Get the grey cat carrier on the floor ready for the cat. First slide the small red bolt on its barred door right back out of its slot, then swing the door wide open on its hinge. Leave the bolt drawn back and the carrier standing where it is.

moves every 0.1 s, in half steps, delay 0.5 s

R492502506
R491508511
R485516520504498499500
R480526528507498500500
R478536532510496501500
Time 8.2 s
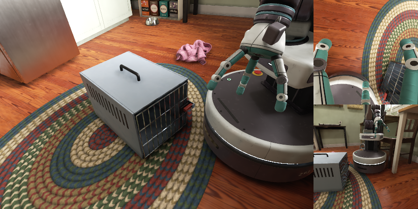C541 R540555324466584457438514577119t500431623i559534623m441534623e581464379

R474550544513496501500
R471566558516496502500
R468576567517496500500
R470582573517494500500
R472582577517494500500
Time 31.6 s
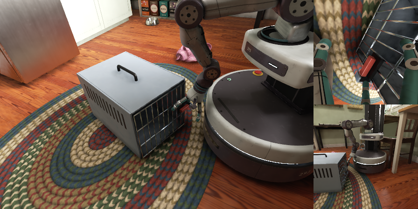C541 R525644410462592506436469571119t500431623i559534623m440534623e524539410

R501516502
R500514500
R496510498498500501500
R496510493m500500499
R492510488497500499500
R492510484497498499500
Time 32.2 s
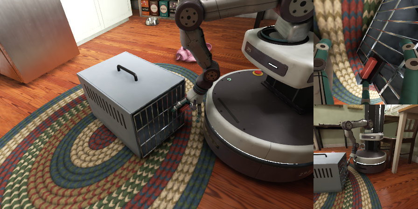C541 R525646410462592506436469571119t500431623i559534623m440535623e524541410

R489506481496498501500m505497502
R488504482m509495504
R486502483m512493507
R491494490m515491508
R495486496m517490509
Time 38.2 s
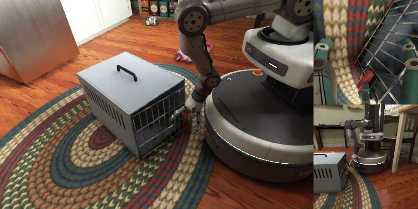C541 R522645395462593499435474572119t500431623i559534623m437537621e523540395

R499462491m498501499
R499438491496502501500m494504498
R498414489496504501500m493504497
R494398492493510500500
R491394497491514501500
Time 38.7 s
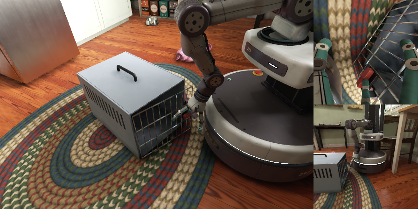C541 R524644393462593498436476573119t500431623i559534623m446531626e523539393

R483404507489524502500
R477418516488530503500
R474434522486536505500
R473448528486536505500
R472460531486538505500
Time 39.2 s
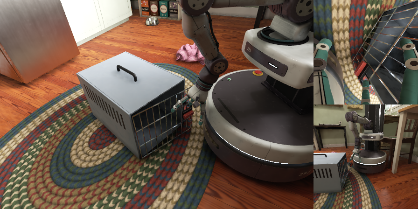C541 R523626390461592496439478576119t500431623i559534623m442534624e524521390

R472470533486538505500
R472480538487536506500
R473488542488536508500
R475498546487536509500
R475504548487536509500
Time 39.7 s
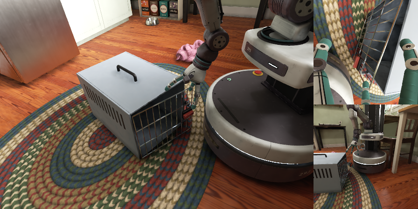C541 R519607392458591497459484590119t500431623i559534623m441534623e532499393

R476506550488536511500
R476506550488534511500
R477506545488532511500
R482506538491526508500
R491506526493516504500
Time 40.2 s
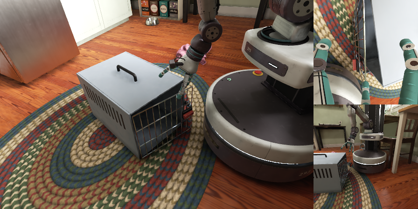C541 R512600400452588501494495600119t500431623i559534623m441534623e534494400

hold
hold
hold
R499508510498504501500
R499518513494510502500
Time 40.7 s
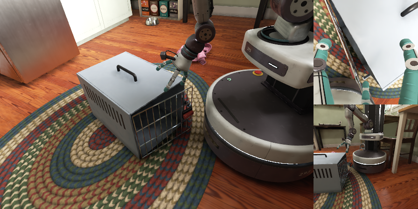C541 R506601410446584507523506597119t500431623i559534623m441534623e533497406

R500530517488520501500
R502538518484526501500
R511536505485524503500
R522528485487516502500
R531518457488504496500
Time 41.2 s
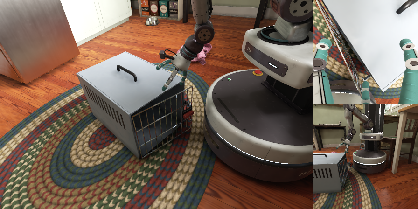C541 R505602412445583508528509596119t500431623i559534623m441534623e532498407

R536510432490494492500
R537508415491484487500
R533508406493476486500
R526506398494472487500
R522504396494468492500
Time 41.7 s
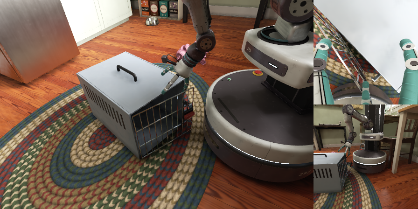C541 R508610411446584508544520588119t500431623i559534623m441534623e529506408

R519502396496466498500
R514498396496464505500
R509496395495464511500
R503496397493466512500
R496498397492468510500
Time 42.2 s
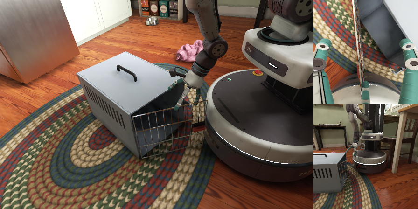C541 R517611387454589494530522593119t500431623i559534623m441534623e528506391

R487498395494470506500
R477500395497474502500
R467500397498478501500
R456500402498484501500
R446500406498488501500
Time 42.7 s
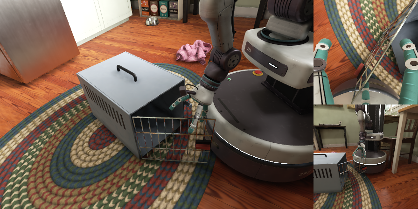C541 R520611360453585477499525597119t500431623i559534623m441534623e534506369

R436500413497492502500
R429500420497494502500
R424500431495496503500
R423500443495500503500
R429500459
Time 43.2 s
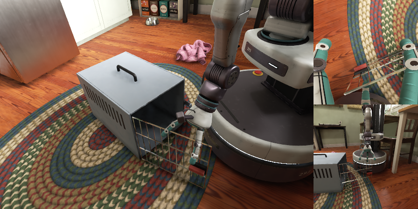C541 R514610335456584468481526595119t500431623i559534623m440534623e542506357

R440500473497502502500
R458500485
R471500493497500502500
hold
hold
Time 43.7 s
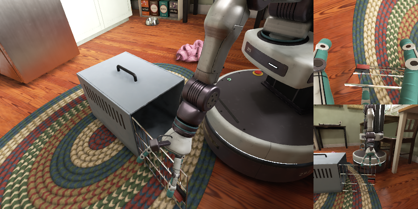C541 R497610314456582464476528593119t500431623i559534623m440534623e542513353

hold
hold
hold
R492500506
hold
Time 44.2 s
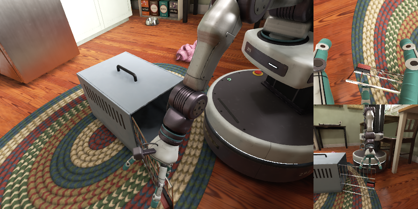C541 R488609309454581463477529593119t500431623i559534623m440534623e541519352

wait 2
R501498509
R509492513
R521480517501498497500
R531466520
R535450523501496497500
R535440523
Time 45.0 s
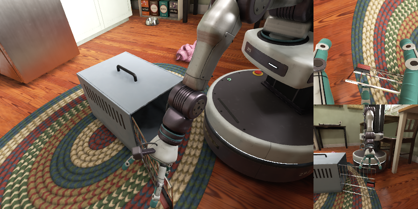C541 R487609309454581463477529593119t500431623i559534623m440534623e541519353

R531440520501496497500
R525450519
R516466516501498497500
R507478510501498497500
R500490507
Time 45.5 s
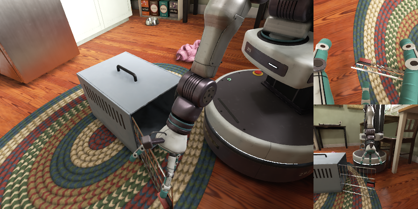C541 R494602312455581463476528593119t500431623i559534623m440534623e544509354

hold
hold
hold
hold
hold
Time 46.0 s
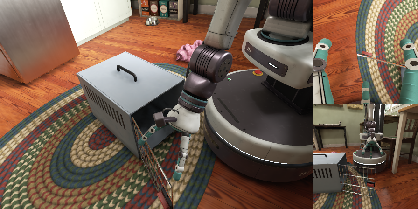C541 R501591315457582463474528593119t500431623i559534623m440534623e549496357

hold
hold
hold
hold
hold
